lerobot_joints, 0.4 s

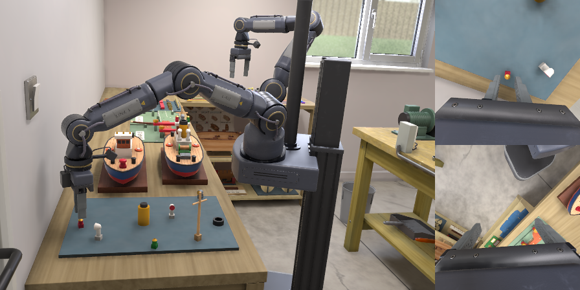R joints -9 -23 -28 108 -30 86 8, 228 -420 325, 0 1 -100, 43 90 1, 110. L joints 37 57 -12 42 -5 68 -2, 506 614 57, 0 0 -100, -63 78 0, 29. Torso joints 553. Base. Camera 4 1571 563, 15 -95 -28, -98 -17 6
{"right_j1.pos": -9.1, "right_j2.pos": -23.2, "right_j3.pos": -28.4, "right_j4.pos": 108.2, "right_j5.pos": -29.5, "right_j6.pos": 86.2, "right_j7.pos": 7.8, "right_grip.pos": 100, "left_j1.pos": 36.7, "left_j2.pos": 57.0, "left_j3.pos": -12.4, "left_j4.pos": 42.1, "left_j5.pos": -4.8, "left_j6.pos": 67.9, "left_j7.pos": -1.8, "left_grip.pos": 27, "t1.pos": 552.8, "forward.pos": 0.0, "left.pos": 0.0, "turn_left.pos": 0.0}

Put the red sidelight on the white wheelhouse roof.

{"right_j1.pos": -9.1, "right_j2.pos": -23.2, "right_j3.pos": -28.4, "right_j4.pos": 108.2, "right_j5.pos": -29.5, "right_j6.pos": 86.2, "right_j7.pos": 7.8, "right_grip.pos": 100, "left_j1.pos": 37.7, "left_j2.pos": 59.7, "left_j3.pos": -12.0, "left_j4.pos": 42.1, "left_j5.pos": -4.5, "left_j6.pos": 64.9, "left_j7.pos": -2.4, "left_grip.pos": 27, "t1.pos": 552.8, "forward.pos": 0.2, "left.pos": 0.0, "turn_left.pos": 0.0}
